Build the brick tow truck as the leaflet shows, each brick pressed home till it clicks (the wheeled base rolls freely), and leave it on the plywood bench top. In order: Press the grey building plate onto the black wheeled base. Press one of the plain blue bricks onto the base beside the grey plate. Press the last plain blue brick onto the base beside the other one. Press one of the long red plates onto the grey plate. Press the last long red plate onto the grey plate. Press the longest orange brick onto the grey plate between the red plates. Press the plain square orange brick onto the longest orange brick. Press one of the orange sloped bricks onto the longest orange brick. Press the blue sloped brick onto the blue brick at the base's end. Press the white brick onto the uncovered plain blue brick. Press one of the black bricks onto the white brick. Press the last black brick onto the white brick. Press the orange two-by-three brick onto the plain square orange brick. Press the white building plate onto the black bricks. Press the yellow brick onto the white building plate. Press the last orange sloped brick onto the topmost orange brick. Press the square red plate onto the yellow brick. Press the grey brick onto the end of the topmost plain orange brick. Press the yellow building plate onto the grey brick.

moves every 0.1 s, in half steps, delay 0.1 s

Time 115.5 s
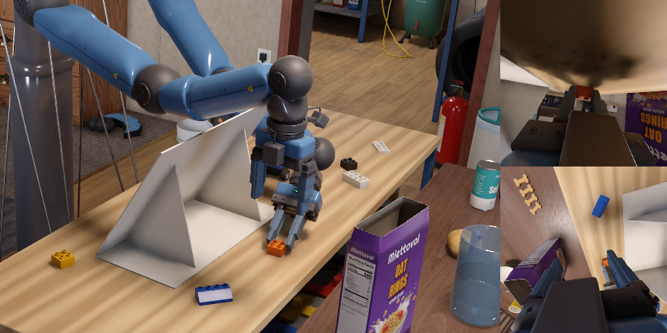C523 R525661580501600500418501557085e466627629 L531704622466559427591500458031e498656724

L532460569500502500500
L542468582500504500500
L546484589500506500500
L551494593500508500500
L553496592500508500500
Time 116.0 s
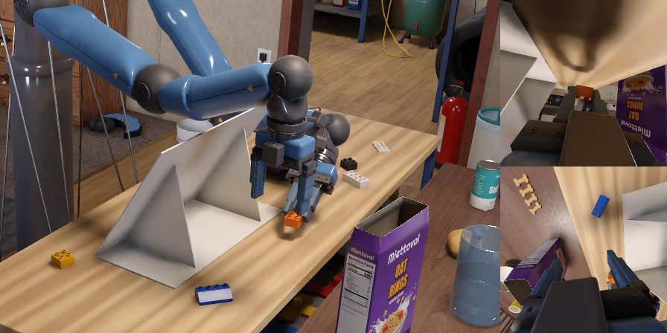C523 R525661580501600500418501557085e466627629 L540696642465559427590499456031e500664736

L550496591501508502500
L550496591501506502500
L550496591500506500500
L547498586500506500500
L538508568500506500500
